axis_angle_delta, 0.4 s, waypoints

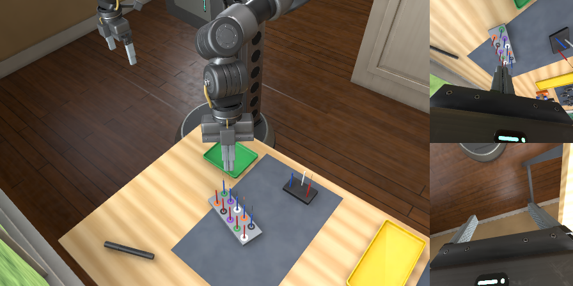R 492 84 194, 0 0 -100, 0 100 0, 110. L 558 632 171, 21 23 -95, -73 68 0, 1. Camera 901 1006 812, -42 -52 -74, -73 68 -5

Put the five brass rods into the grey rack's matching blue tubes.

right position: 0.0 0.0 0.0
left position: 0.0 0.0 -0.4; rotation: -0.80 0.03 -0.60 0.2; gripper: 0.5
